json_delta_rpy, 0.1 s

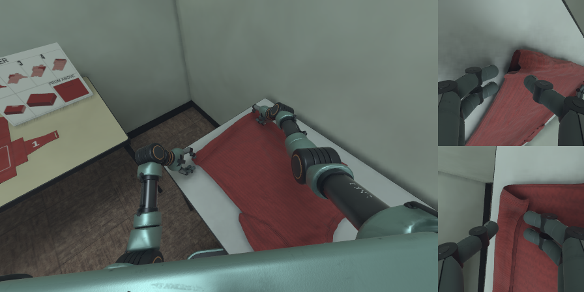R 783 -278 44, 69 16 -71, -52 -56 -64, 30, tips 0 -24 145, 12 23 146, -12 23 146. L 525 73 40, 32 -48 -82, 79 -34 51, 30, tips 0 24 146, 12 -23 147, -12 -23 147. Base. Head -6 54. Camera 126 -8 710, 58 -6 -81, -10 -100 0

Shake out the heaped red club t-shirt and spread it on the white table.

{"right": {"grip": 0.22}, "left": {"position": {"x": 0.9, "y": -0.5, "z": -0.3}, "grip": 0.22}}
